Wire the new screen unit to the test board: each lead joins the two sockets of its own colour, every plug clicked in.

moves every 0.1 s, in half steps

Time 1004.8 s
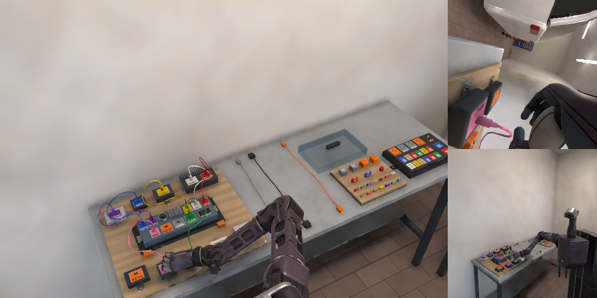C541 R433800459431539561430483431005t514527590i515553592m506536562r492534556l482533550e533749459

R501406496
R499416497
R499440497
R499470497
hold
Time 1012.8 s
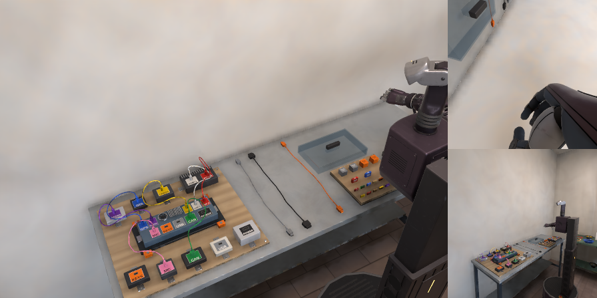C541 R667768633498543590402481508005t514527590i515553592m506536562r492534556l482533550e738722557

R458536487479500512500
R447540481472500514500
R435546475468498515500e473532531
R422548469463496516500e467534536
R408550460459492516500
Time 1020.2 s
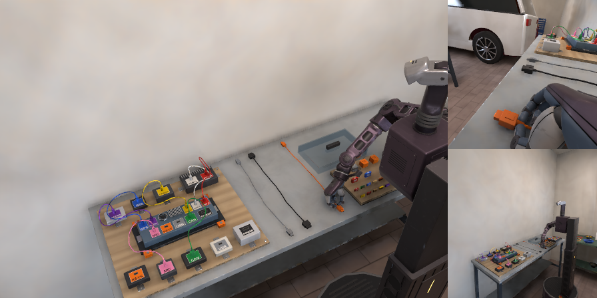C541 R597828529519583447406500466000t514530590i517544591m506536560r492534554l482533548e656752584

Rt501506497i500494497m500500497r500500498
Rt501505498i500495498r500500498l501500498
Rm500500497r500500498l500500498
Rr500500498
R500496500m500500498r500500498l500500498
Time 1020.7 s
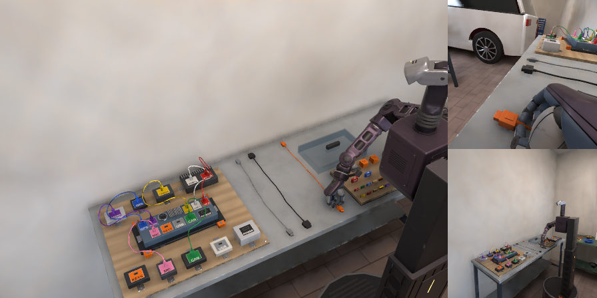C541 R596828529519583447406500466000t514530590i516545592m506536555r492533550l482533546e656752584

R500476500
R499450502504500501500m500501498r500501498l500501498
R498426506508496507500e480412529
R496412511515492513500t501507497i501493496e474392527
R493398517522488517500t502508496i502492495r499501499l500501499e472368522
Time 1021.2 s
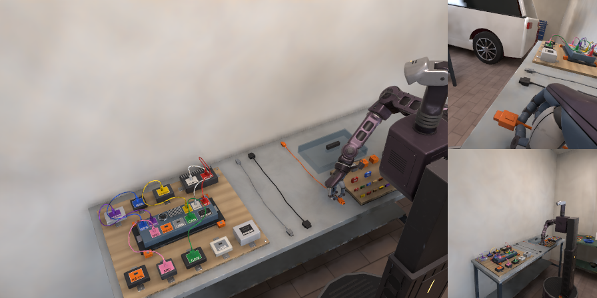C541 R596815531516586452407498464000t514530590i516544592m506537553r492534548l482534543e653737589

R492390518525488519500t502509496i502491495
R494386519527486521500t502511495i502490494r500501499
R494388519527486521500t502512494i502489493r500501499
R494388519527486521500t502513493
R494388519527486519500i502489493r500501500
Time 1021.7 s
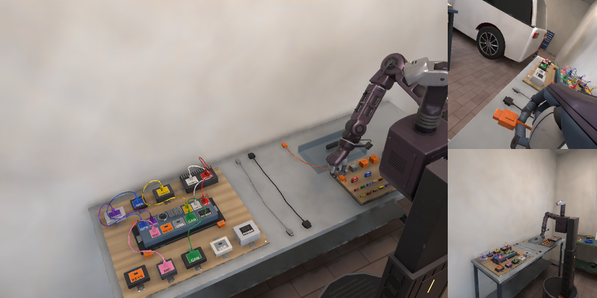C541 R594788537504597474412491453000t514531590i517544591m506537553r492535547l482535543e648701588

R491386520529486522500
R491390520529486522500
R493390521527486521500
R493390521527486521500
R493390521527486521500e573446477
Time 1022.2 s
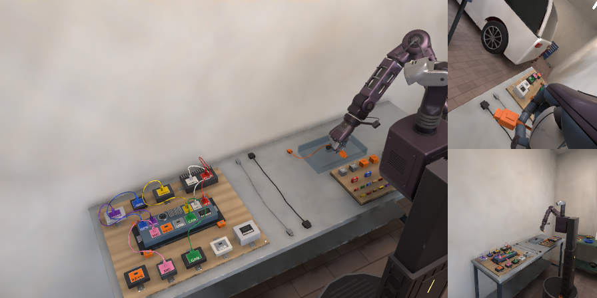C541 R592760543488599498421489440000t514531590i516544591m506537553r492536547l482535543e660677581

R493392521527488521500e572458479
R491390520527486521500e572472485
R493390521527486521500e570486491
R493390523529486522500e563492493
R493390521527488521500e555496492
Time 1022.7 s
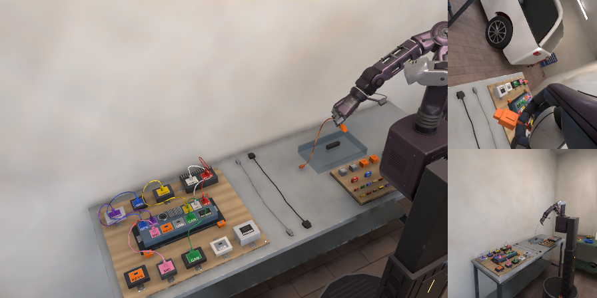C541 R590733549469593518430490429000t514531590i516544591m506537553r492536547l482535543e677670577

R492390518524490518500e544498493
R493388515518492514500e534498492
R496390507510494509500e520494492
R497392501
R498404499
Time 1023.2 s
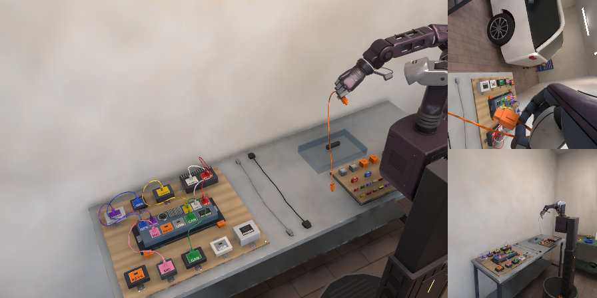C541 R589705552458586527436493424000t514531590i516544591m506537553r492536547l482535543e684668575

R498426499
R496458499
hold
R498500499t502511494i502490494
Rt501507497i501494497
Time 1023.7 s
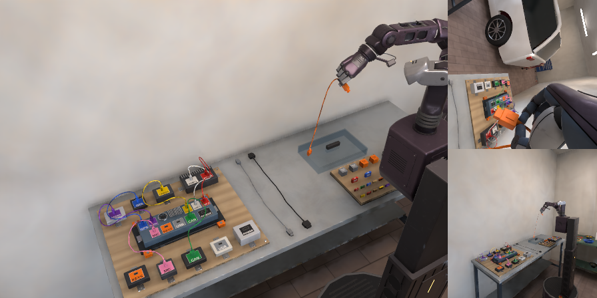C541 R588695552458587527436493424000t514531590i516544591m506537553r492536547l482535543e684667574

Rt501506497i501495497
hold
Ri501494497
hold
hold
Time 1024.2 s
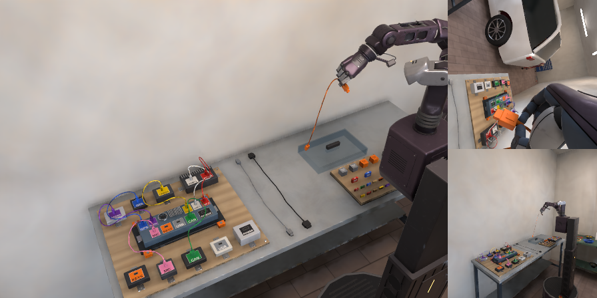C541 R588695552458586527436493424000t514530591i516544592m506537553r492536547l482535543e684667574

hold
hold
hold
hold
hold
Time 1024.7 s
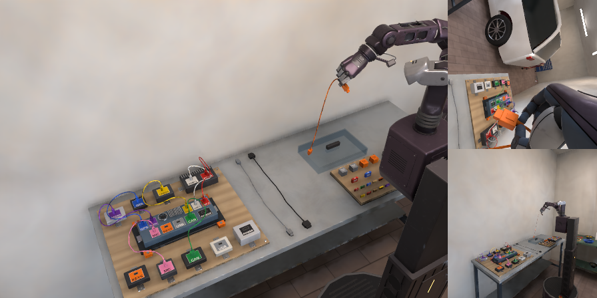C541 R588695552458586527436493424000t514530591i516544592m506537553r492536547l482535543e684667574

hold
hold
B500503501
B501509503
B502515505
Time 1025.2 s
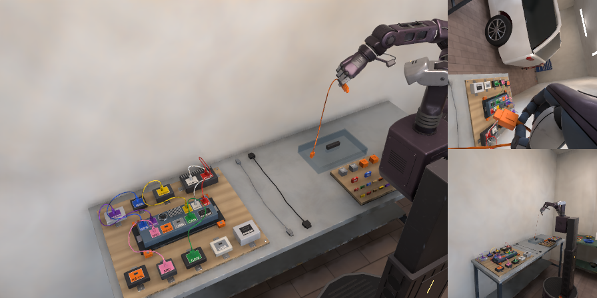C541 R588695552457586527436492423000t514530591i516544592m506537553r492536547l482535543e682667573

B502521507
B503528508
B503534510
B504538512
B504544514
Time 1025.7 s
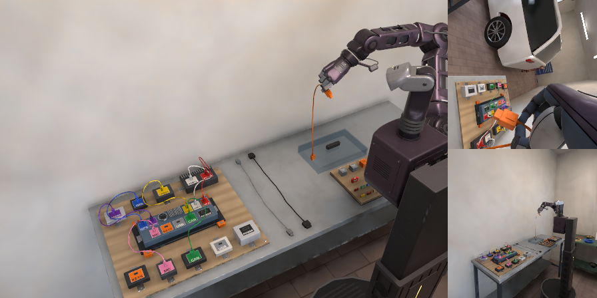C541 R572695545457586526438492422000t514530591i516544592m506537553r492536547l482535543e664667569

B505548515
B505553517
B505558518
B505561519
B506565520
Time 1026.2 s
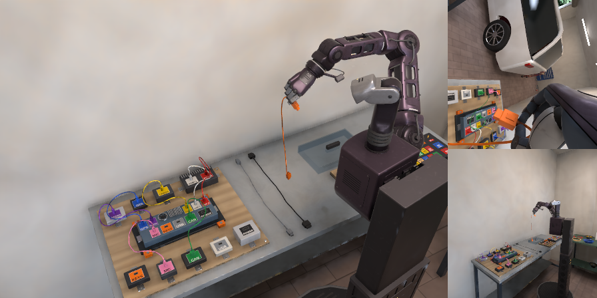C541 R539695528455586523444492418000t514530591i516544592m506537553r492536547l482535543e631667559

B506566521
B506569521
B506572523
B506572523
B507573523
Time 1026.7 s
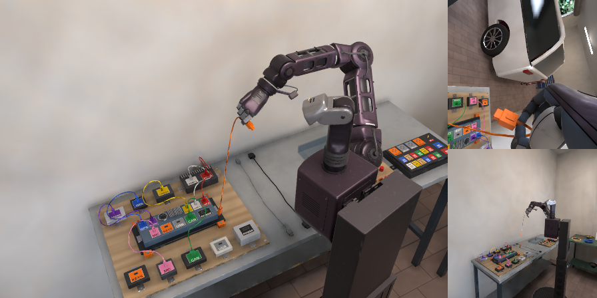C541 R500695504454587519451493413000t514530591i516544592m506537553r492536547l482535543e590667543

B507573522
B507573523
B506573523
B506571522
B506568521
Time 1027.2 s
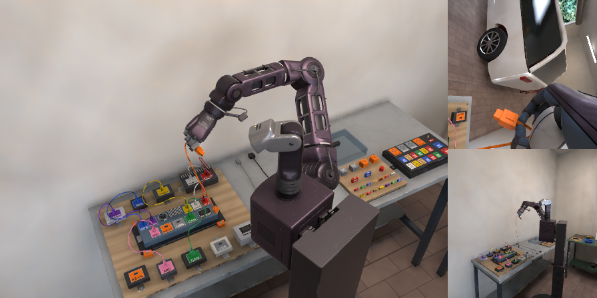C541 R462695476452587515459493409000t514530591i516544592m506537553r492536547l482535543e549667522

B506566521
B506563520
B505560519
B505557518
B505552516
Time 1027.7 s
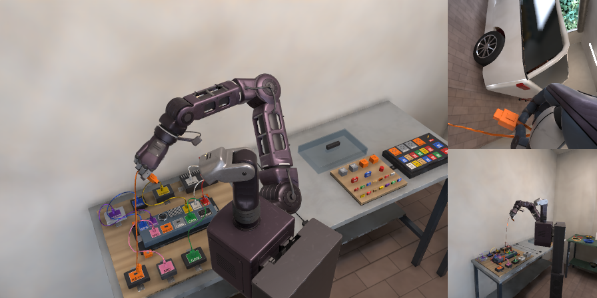C541 R432695450451587511465493406000t514530591i516544592m506537553r492536547l482535543e515667502

B505548515
B504542513
B503536511
B503531510
B503526508
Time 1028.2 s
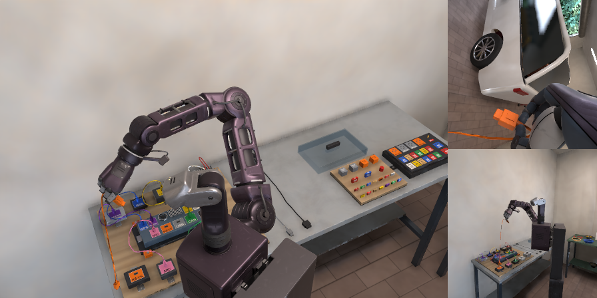C541 R414695431451587509470493405000t514530591i516544592m506537553r492536547l482535543e494667488

B502520506
B501513504
B501507502
hold
hold
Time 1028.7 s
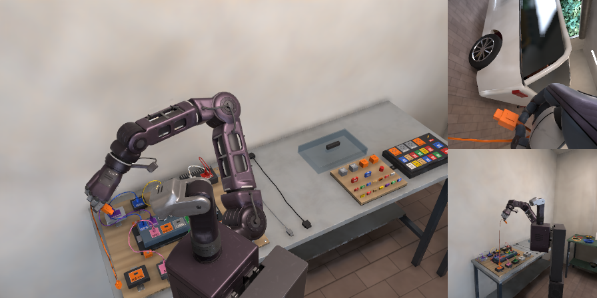C541 R408695426451587508471493405000t514530591i516544592m506537553r492536547l482535543e488667483

hold
hold
hold
hold
R487496521500506500500
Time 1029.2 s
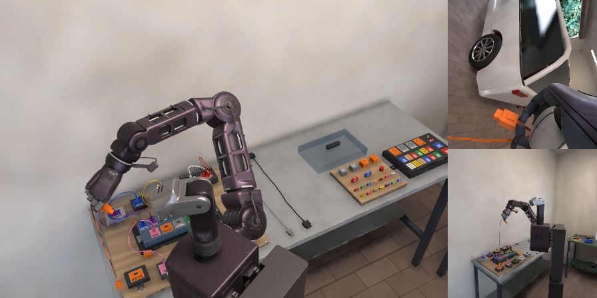C541 R408695426450586508471493405000t514530591i516544592m506537553r492536547l482535543e488667484

R475492545500512500500
R463488570500518500500
R457484583500520500500e498506506
R453482588502522501500
R453482588502524501500t502507497i502493496
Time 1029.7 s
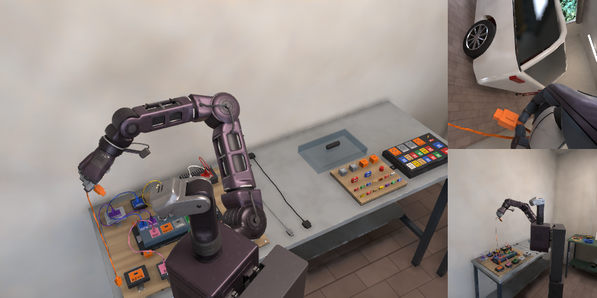C541 R400692443452587515458492409000t514530591i516544592m506537553r492536547l482535543e487669485

R451484587502524501500t502509496i502492495
R450484589502524501500t502510495i501491494e480502496
R450484589502524501500t502511494i500490493e475500492
R454482584502522501500t502512493i502489493e473500491
R462484572500520500500t502513493
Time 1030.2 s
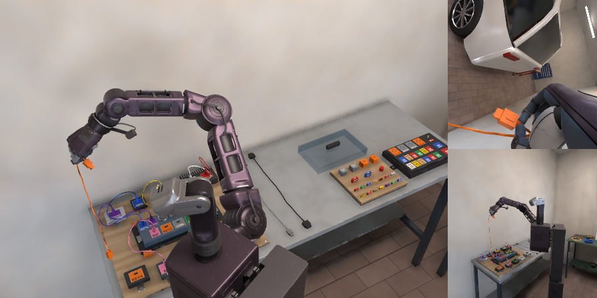C541 R389688465456587524441493419000t514531591i516543591m506537553r492536547l482535543e481670485

R470488555500516500500
R481494532502510501500
R493498510t502509495i502492495
Rt502506497i501494497
hold
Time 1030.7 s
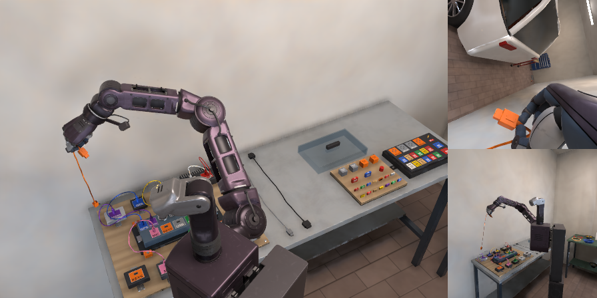C541 R385686473458587528435493424000t514530591i516544592m506537553r492536547l482535543e478671484

hold
hold
hold
hold
hold
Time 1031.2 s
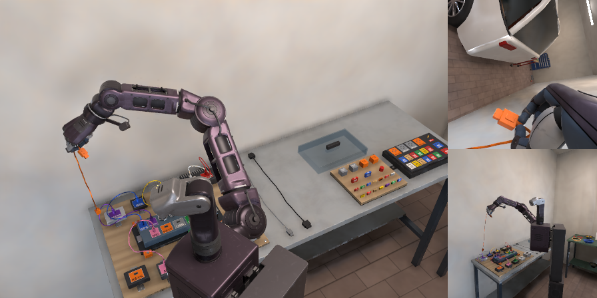C541 R385686473458586528435493424000t514530591i516544592m506537553r492536547l482535543e478671484

hold
hold
hold
hold
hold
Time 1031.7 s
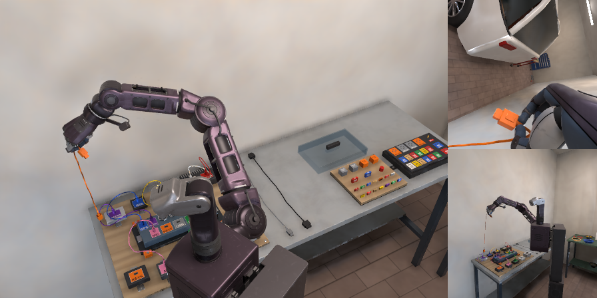C541 R385686473458586528435493424000t514530591i516544592m506537553r492536547l482535543e478671484

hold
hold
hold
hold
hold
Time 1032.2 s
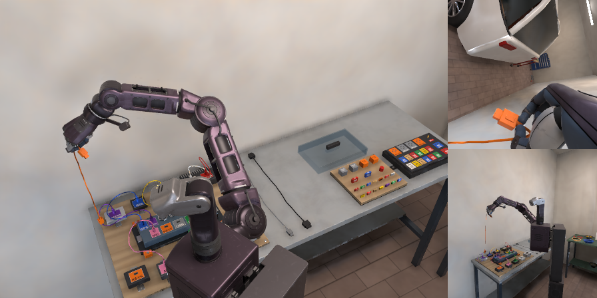C541 R385686473458586528435493424000t514530591i516544592m506537553r492536547l482535543e478671484

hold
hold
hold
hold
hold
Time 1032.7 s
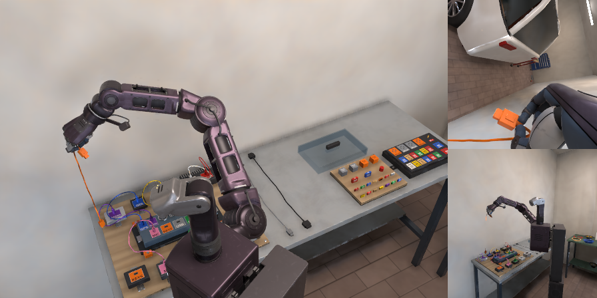C541 R385686473458586528435493424000t514530591i516544592m506537553r492536547l482535543e478671484

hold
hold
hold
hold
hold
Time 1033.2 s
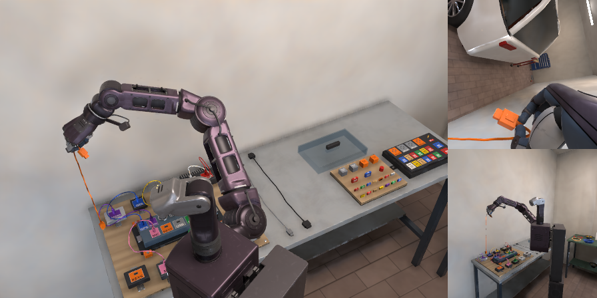C541 R385686473458586528435493424000t514530591i516544592m506537553r492536547l482535543e478671484

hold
R501506498
R498530499
R497560501
R498584506e514526523
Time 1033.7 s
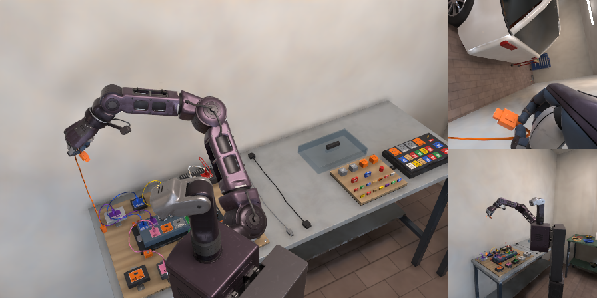C541 R384691473458586528435493424000t514530591i516544592m506537553r492536547l482535543e479673486

R498594506e513528525
R500598500e512528523
R502600494e508530521
R501594498e505530518
R498588508e498532518
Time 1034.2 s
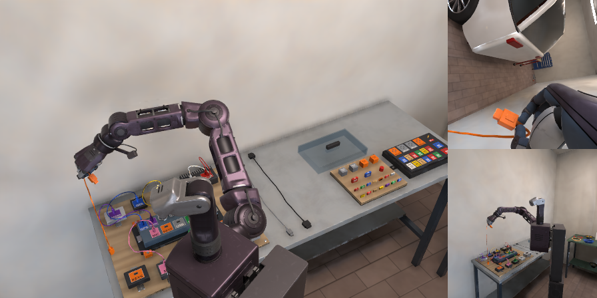C541 R384715474458586528435493424000t514530591i516544592m506537553r492536547l482535543e481680491

R490566530e492536518
R484546549e488538517
R480534561503502503500e489534513
R479532565506506506500
R480536563511510510500
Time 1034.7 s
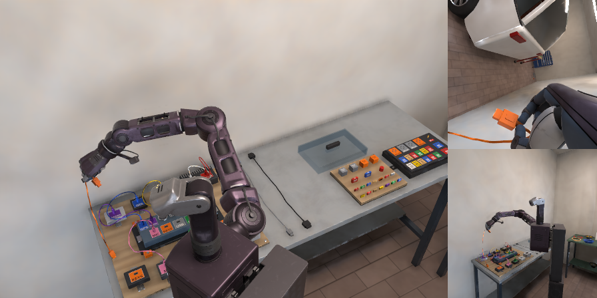C541 R381727486457585530434493425000t514530591i516544592m506537553r492536547l482535543e479688495

R479542565515514513500
R479544565517516514500
R479542571517518514500t501507496
R476538574517516514500t502509496i502493496e485516501
R474536580517516514500t502510495i502491495
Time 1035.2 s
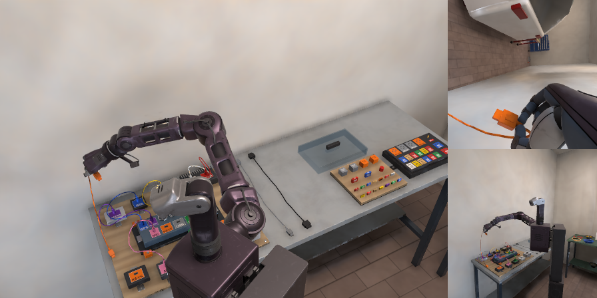C541 R375737504453576546426495433000t514530591i518544592m506537553r492536547l482535543e477694496

R473536584517516514500t502511494i500490494
R474540582517516514500t503512493i499490493
R475554576517514514500t503513493i501488492
R479566567517514514500
R485572546513512511500e454506481
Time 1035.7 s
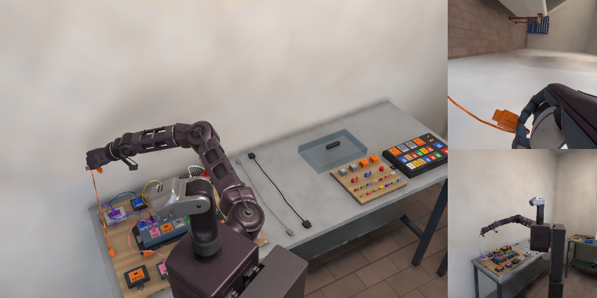C541 R370748524452563561418494442000t513531591i517543592m506537553r492536547l482535543e471703497

R493568529510510509500e441476466
R499558523510510509500e447480468
R516552509510508507500e480500489
R538552500510510507500i502489492e515512511
R556552489509510505500t503509495i501492495e534510519
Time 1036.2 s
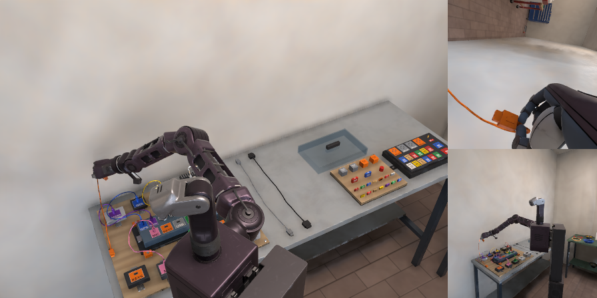C541 R371763528453554569415493448000t513531591i516543592m506537553r492536547l482535543e464702493

R574546473507510504500t503507497i501494497e551504525
R589538459507508504500t503508496i502493496e566504530
R599534452507506504500t502509495i501492495e578508531
R604536450506506506500t503511494i501491494e583524531
R604538450504506506500t503512494i502490493e591540529
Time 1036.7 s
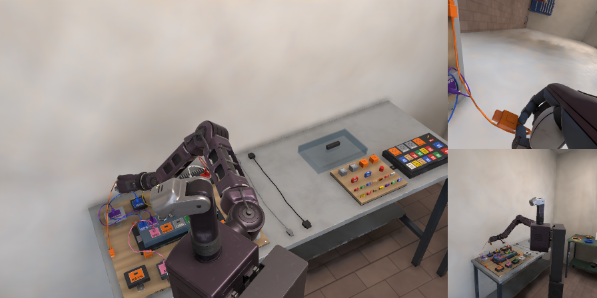C541 R393772520456548576412492454000t513531591i516543592m506537553r492536547l482535543e480704500

R603536449505504504500t503513493i502489492e601554526
R600534450507504504500e603566519
R600536450506506506500
R593546454506506506500i502488492
R581558459505504504500e589592491
